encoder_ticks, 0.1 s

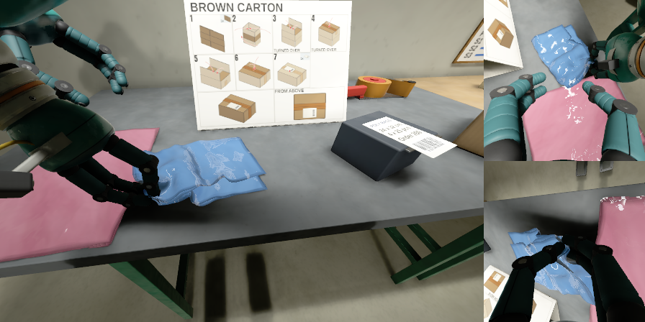R joints 98 -9 -90 52 86 -99 -8, 377 112 30, 0 -44 -90, 0 90 -44, 0, tips 0 -7 143, 12 4 145, -12 7 145. L joints 64 53 -38 75 109 -93 12, 500 182 147, -22 -60 -77, -94 34 0, 56, tips 0 37 146, 12 -36 146, -12 -36 146. Torso joints 474. Base. Head -7 40. Camera 192 -10 235, 76 -9 -65, -12 -99 0
3166,1943,1028,2642,3031,920,1953,0,0,-7,143,12,4,145,-12,7,145,2775,2648,1616,2906,3283,993,2184,56,0,37,146,12,-36,146,-12,-36,146,474,0,0,2048,1967,2507

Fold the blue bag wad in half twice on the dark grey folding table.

3166,1946,1029,2647,3031,922,1955,29,0,-24,145,12,23,146,-12,23,146,2775,2648,1616,2906,3283,993,2184,56,0,37,146,12,-36,146,-12,-36,146,474,0,0,2048,1969,2506
